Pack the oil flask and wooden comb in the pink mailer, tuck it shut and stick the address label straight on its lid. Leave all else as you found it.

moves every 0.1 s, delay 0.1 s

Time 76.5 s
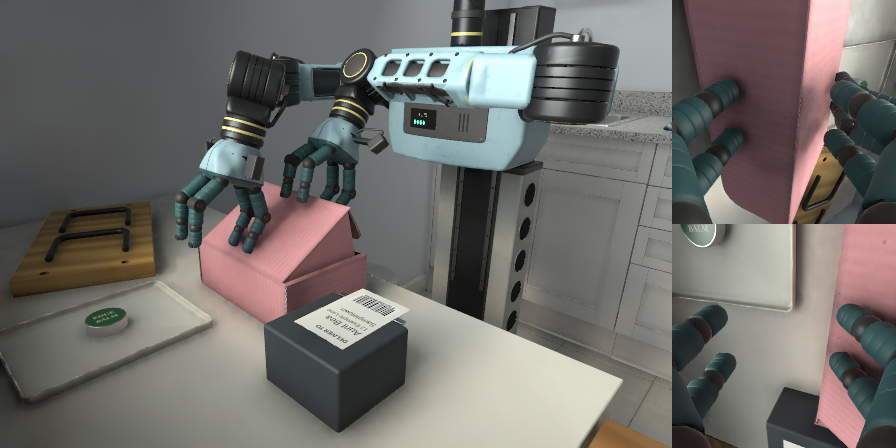C519 R459556399474593475568536564068t519457631i519541631m481541631r481457631e472508489 L491549420459582460442443442056t519537631i519464631m481463631r481537631e570504392

Rm500508499 L499501499500500500500t500495500i500507500r500493500
R503502502m500509499 L498502498t500488498i500518497m500519497r500482497
L496503497501500499500t500480496i500530492m500531492r500471492
R503502503i500512498 L495503496502500498500t500502500i500498500m500499500r500503500
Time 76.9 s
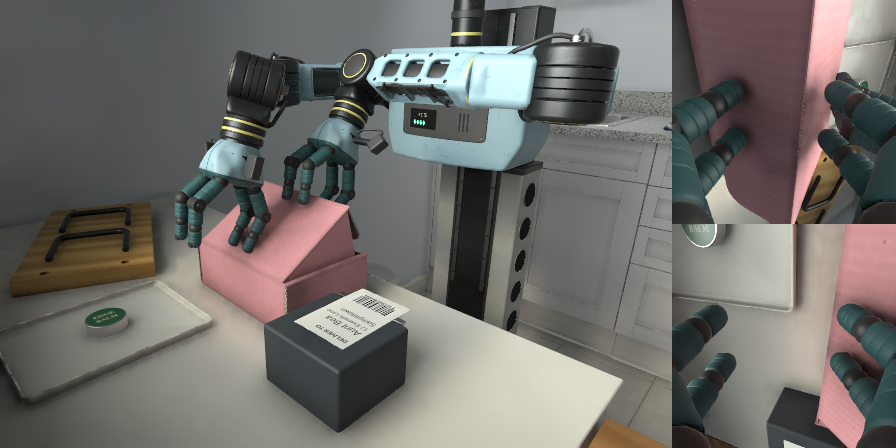C519 R459556399474593475568536564068t519457631i519541631m481541631r481457631e472508489 L490550420460582460442443442040t519528630i519472630m481470631r481527630e570504392

Rm500510499 L494503495503500497500t500509502i500489502r500511502
Ri500513499 L493502494505500496500t500513503i500484503m500486502r500516503
Rm500510500 L492502493506500495500t500505501i500488501m500492501r500507501
Ri500512499m500510500 L493502493506500494500t500501500m500496500
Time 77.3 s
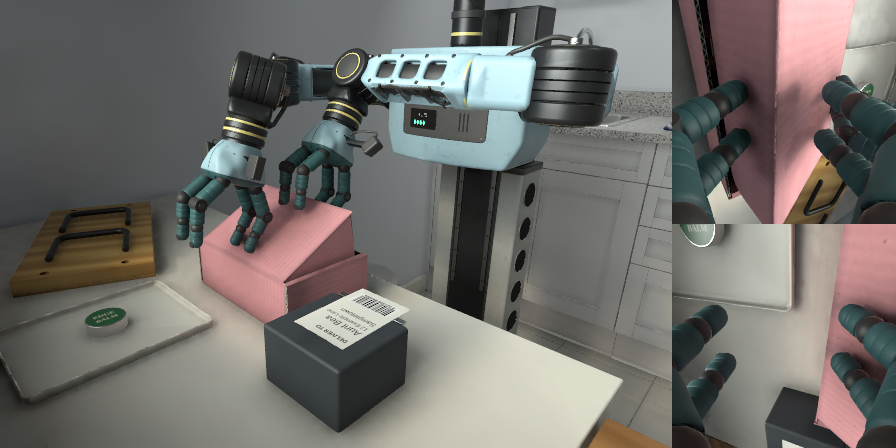C519 R459556399474593475568536564069t519457631i519542631m481542631r481457631e472508490 L489551418463586464440449439052t519534631i519466631m481464631r481533631e569505392

L495504495506500495500t500499499m500501500
L497506498505500495500t500499500i500501500m500504500r500499500
R502503502m500510499 L499508500504499496500i500504500m500507500
L500509501503500497500i500506500m500509500
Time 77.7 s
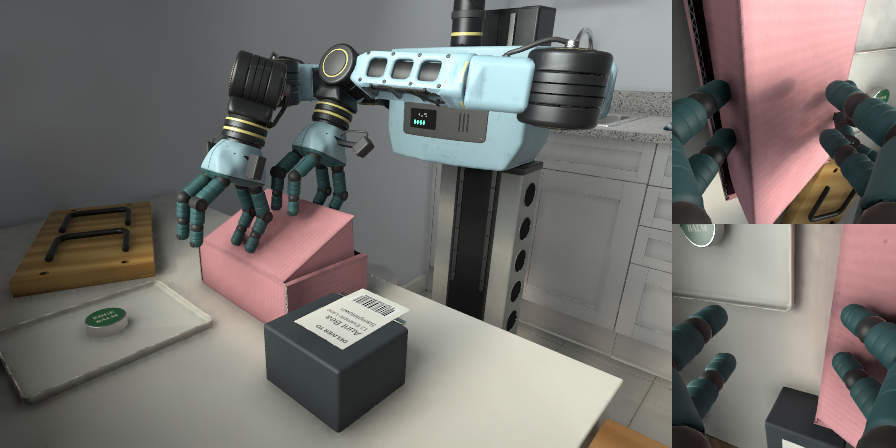C519 R459556399474593475568536564071t519457631i519544631m481543631r481457631e472508490 L487552417470591470436458436058t519533631i519459631m481458631r481534631e568506393

R502504502 L501510502502500498500i500507500m500511500
Ri500510500 L501510502i500508500m500512500
L502509502i500508501m500513500
R501504501 L502508503i500508501m500513500
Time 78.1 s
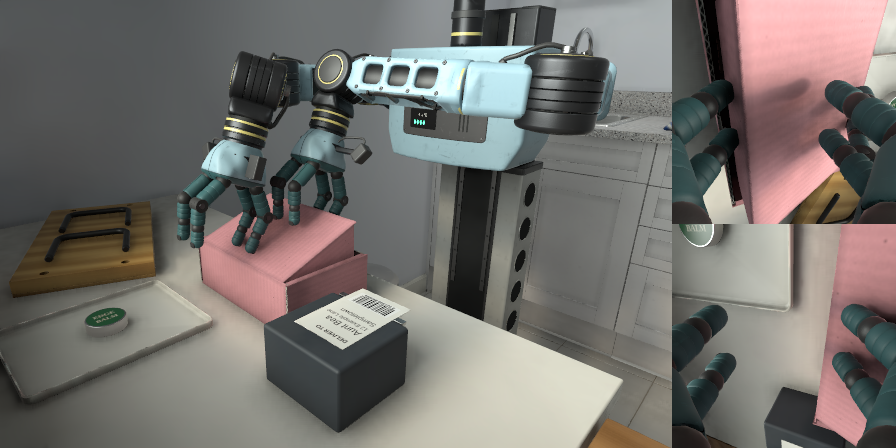C519 R460556399474593475568536564070t519457631i519544631m481543631r481457631e472508490 L488555418472592473435461435054t519533631i519463631m481462631r481533631e568508393

Li500507500
L500503501i500506500m500511499
Li500505499
Rm500508499
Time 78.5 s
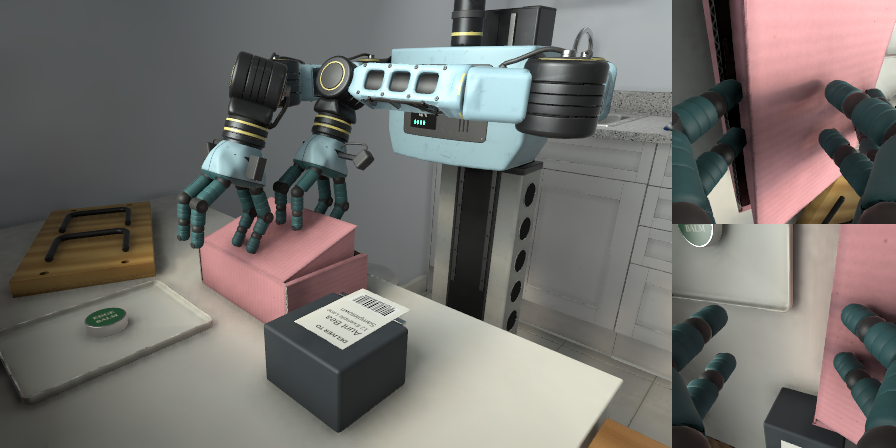C519 R460556399474593475568536564071t519457631i519544631m481544631r481457631e472508489 L489557419472592473435461435050t519533631i519467632m481467632r481533631e568508393

hold
Ri500509499
Rt500501500i500508499m500506500r500501500 Lt500501500i500502500r500501500
Rt500512500i500491500m500490500r500512500 L500500500501501500500t500513500i500488500m500494500r500512500
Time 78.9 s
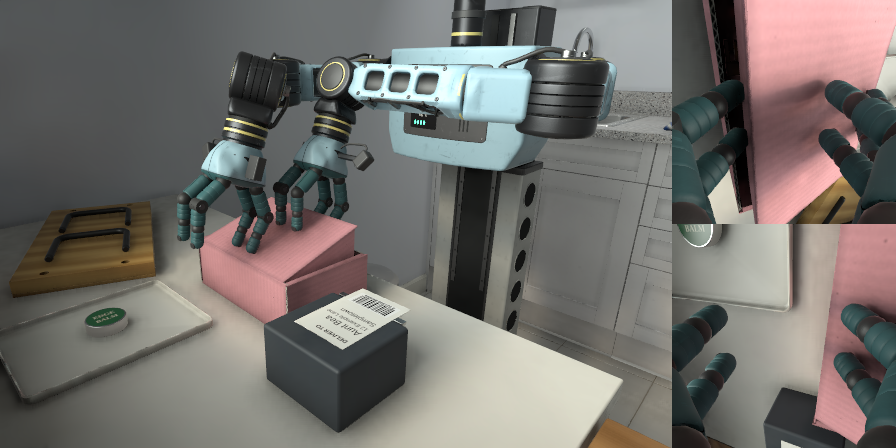C519 R460556399474593476568536564071t519457631i519544631m481544631r481457631e472508489 L489557419472592473435461435049t519533631i519468631m481468631r481533631e568508393

R501503501i500489500m500488500 L501500500502503498500t500518500i500479500m500485500r500518500
R500502501t500512500i500488500m500488500r500512500 L503500501504503497500i500477499m500483500
R500499500t500512500i500488500m500488500r500512500 L504500502505502495500i500488499m500486499
Rt500512500i500488500m500488500r500512500 L505500504505501495500i500497499m500492499
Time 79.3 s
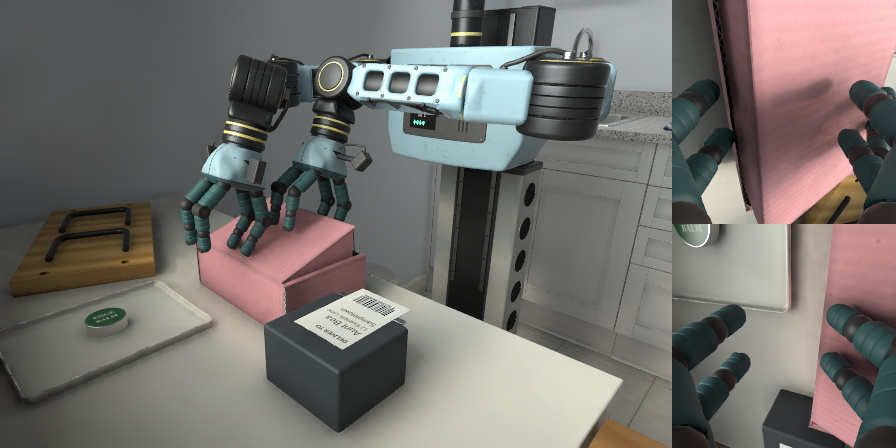C519 R459557399474593476568536564043t519472631i519532631m481531631r481470631e472508490 L489558419475594477432466436087t519551631i519448631m481452632r481550631e569509392

R501496501t500512500i500488500m500488500r500513500 L505501505505501495500i500501500m500497500
R500494501t500505500i500488500m500488500r500506500 L505503505504500496500m500499500
R498490500t500504500i500495500m500495500r500506500 L505505505503500496500
R496485500i500495500m500495500 L505507506503500497500
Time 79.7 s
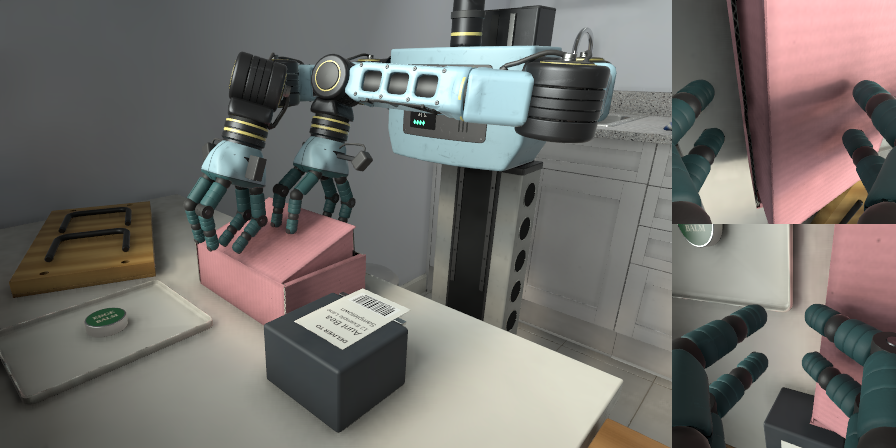C519 R459555399474593475568536564020t519482631i519519631m481518631r481481631e472508490 L491559420480596482430473434087t519551631i519448631m481449631r481551631e568509393

R493479502t500507498i500492497m500492497r500510497 L506509506502500498500
R491475505t500501499i500497499m500498499r500503499 L506511506
R489473507t500499500i500500501m500500501r500499500 L506514506501500499500r500498500
R488474508i500502501m500502501 L505516505t500495501i500507501m500506501r500493501
